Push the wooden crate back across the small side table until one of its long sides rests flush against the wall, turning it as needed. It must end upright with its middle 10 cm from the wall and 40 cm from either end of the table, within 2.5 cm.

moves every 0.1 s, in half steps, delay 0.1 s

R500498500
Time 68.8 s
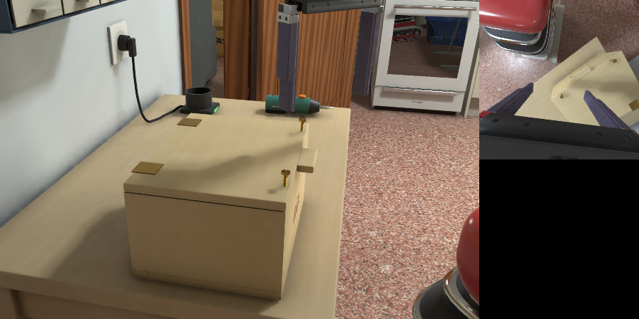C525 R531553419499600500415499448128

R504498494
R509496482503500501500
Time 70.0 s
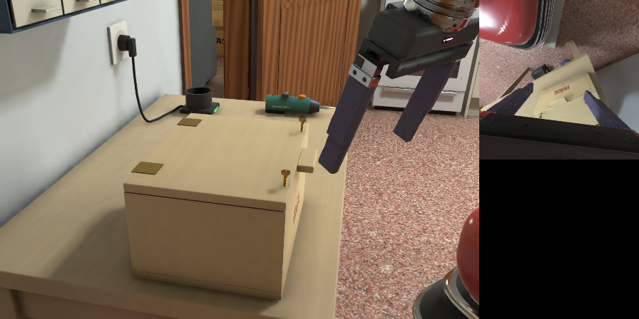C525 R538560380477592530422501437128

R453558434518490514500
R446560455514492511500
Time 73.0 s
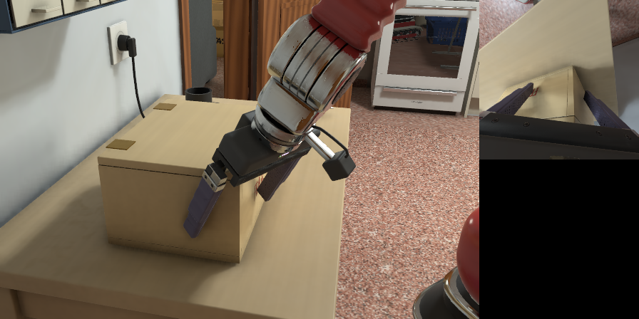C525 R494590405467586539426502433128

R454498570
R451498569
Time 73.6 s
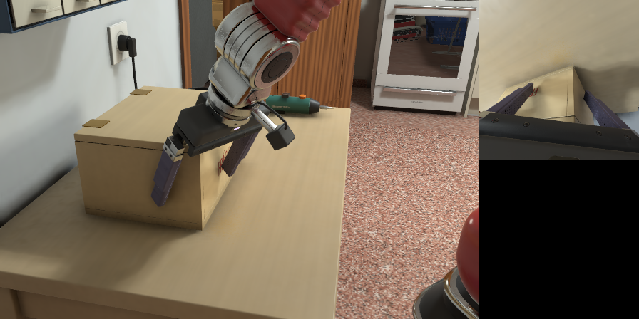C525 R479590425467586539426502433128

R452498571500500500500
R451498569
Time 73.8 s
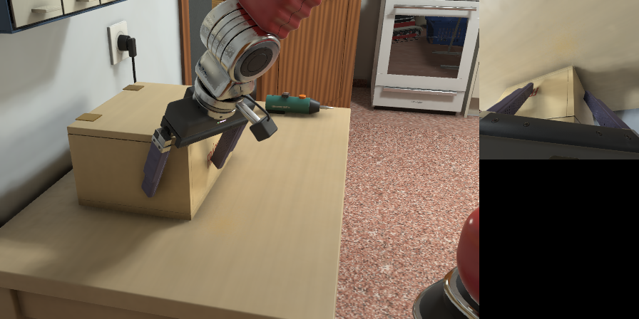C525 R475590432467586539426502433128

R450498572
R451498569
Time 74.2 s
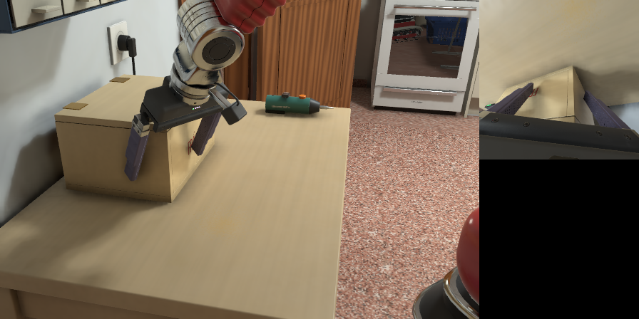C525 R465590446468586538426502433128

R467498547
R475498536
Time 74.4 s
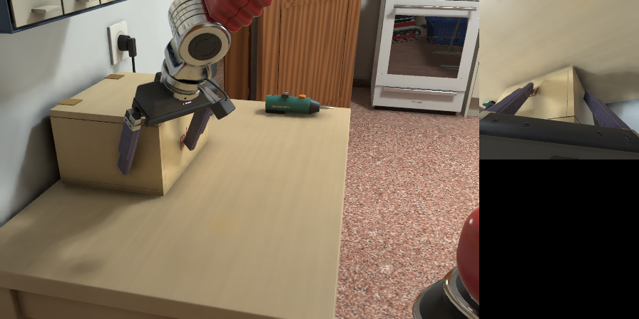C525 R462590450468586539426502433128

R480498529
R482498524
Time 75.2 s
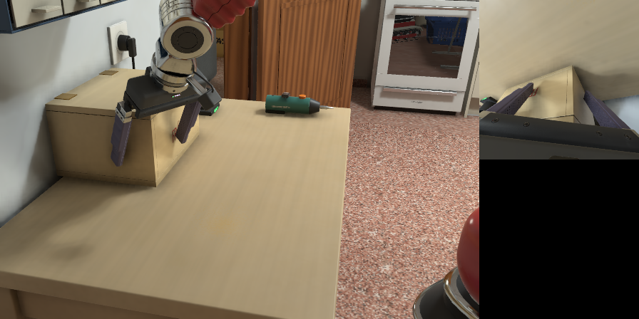C525 R459590457468587538426502433128

hold
R496498506
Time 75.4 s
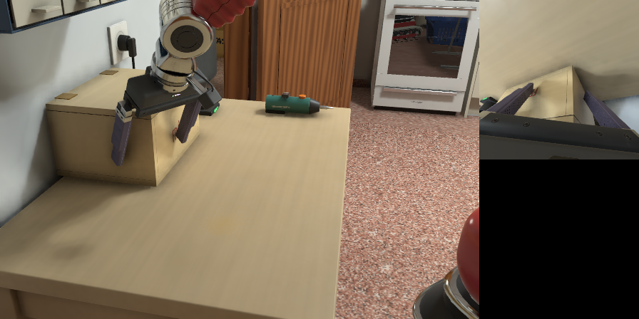C525 R459590457469587538426502433128

R503496496
R521490479
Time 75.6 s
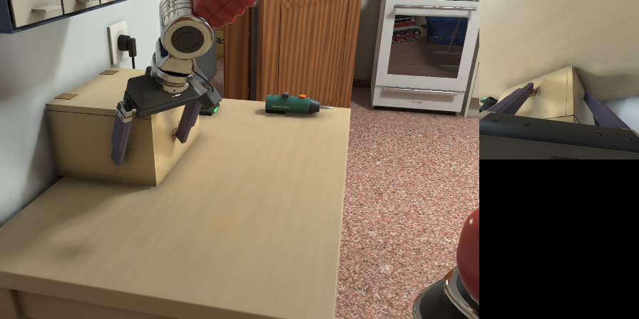C525 R459590457468587538426502433128

R541484461
R558472455
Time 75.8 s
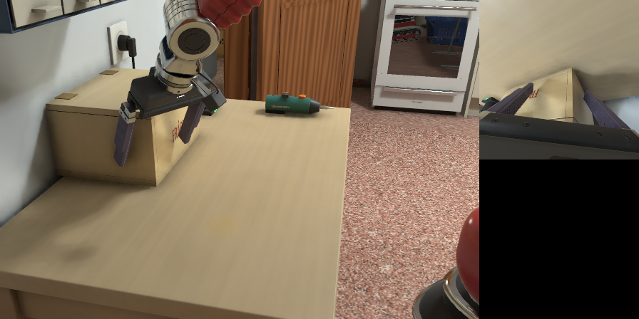C525 R462588453467586539426502433128

R569462459
R574452465
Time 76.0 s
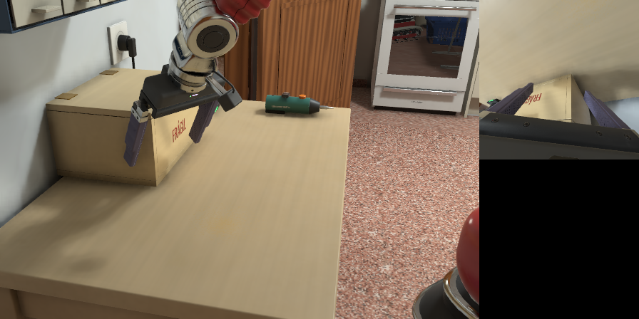C525 R469585449467586539426502433128

R576450473
R575446480
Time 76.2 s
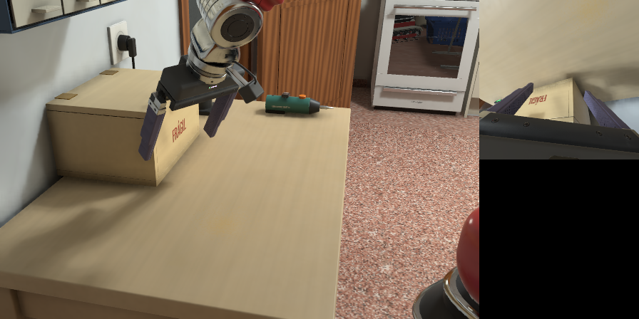C525 R477580446466586539426501433128

R574444483
R567448486
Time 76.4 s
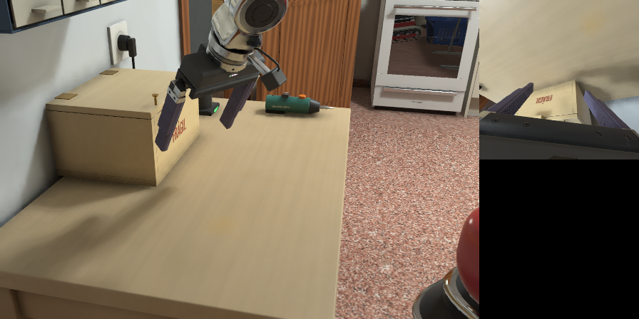C525 R484575445466586539426501433128

R557454491
R543466493
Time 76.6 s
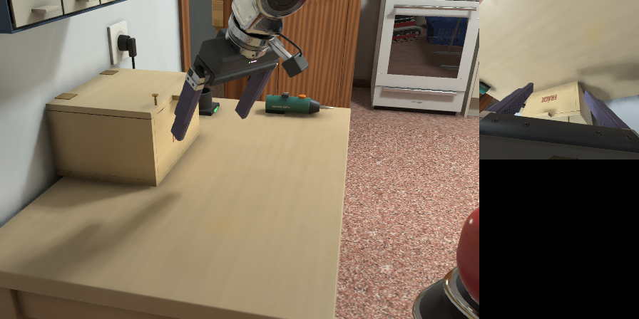C525 R490570444466586539426501433128

R528476494
R514488496
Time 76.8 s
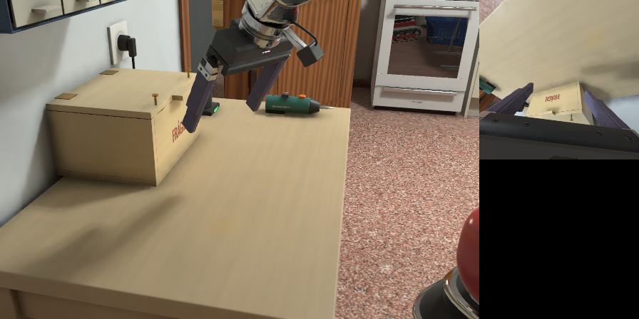C525 R493568443467586539426501433128

hold
hold
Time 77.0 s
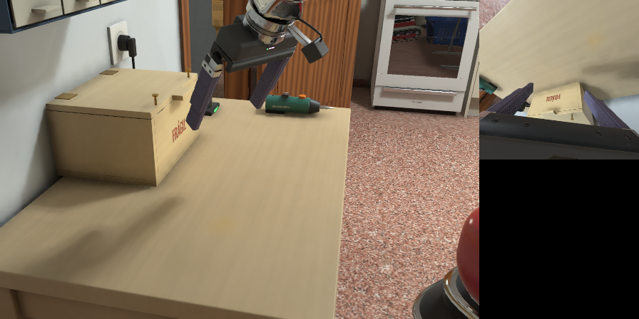C525 R494567443467586539426502433128

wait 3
R500496500
hold
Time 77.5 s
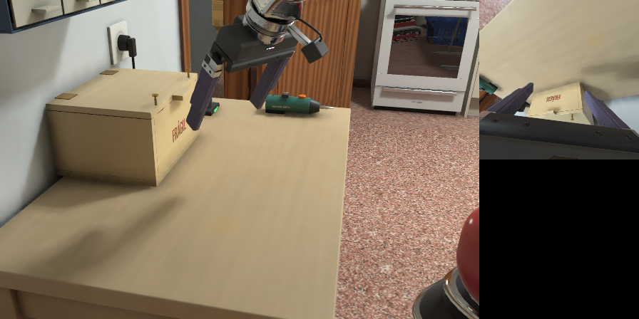C525 R494567443467586539426502433128

hold
hold
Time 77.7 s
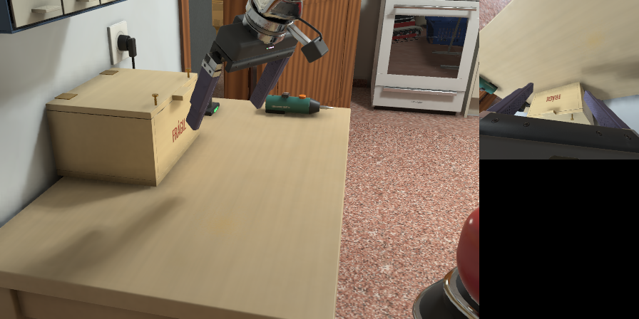C525 R494567443467586539426502433128

hold
hold
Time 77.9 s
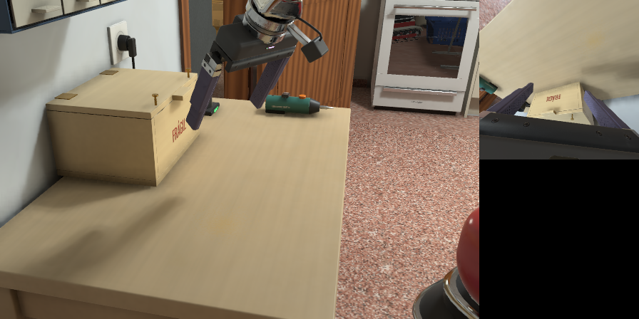C525 R494567443467586539426502433128

hold
hold
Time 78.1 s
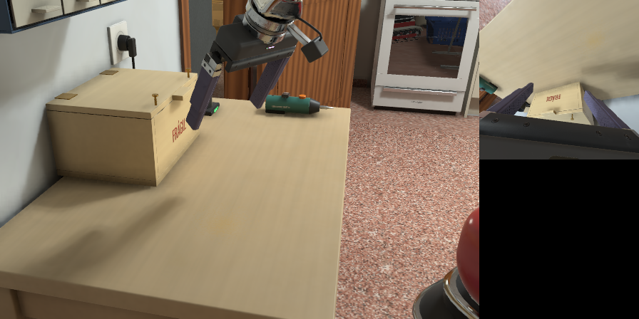C525 R494567443467586539426502433128

hold
hold
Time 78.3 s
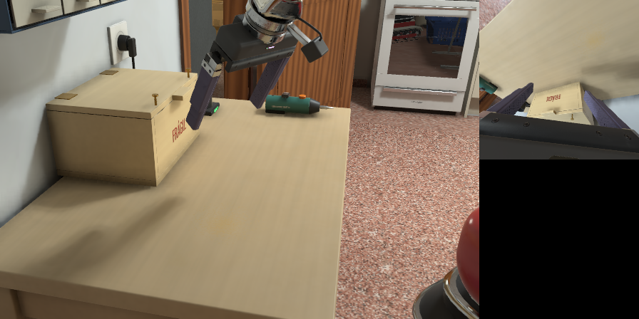C525 R494567443467586539426502433128

done
